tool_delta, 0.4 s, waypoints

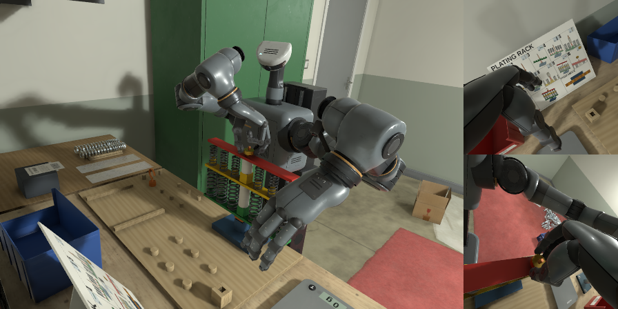R 66 290 771, 0 100 -1, 100 0 1, 25, tips 17 24 124, 25 66 125, 6 66 125, -13 40 66. L 98 313 425, -16 97 21, 80 0 60, 96, tips 17 13 122, 29 -106 123, 6 -107 125, -18 -107 121. Camera 1486, 2 38 93, 100 -6 0

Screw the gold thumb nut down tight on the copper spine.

R499500501501500558482t503523493i499489496m500491496r500500497 L500500500
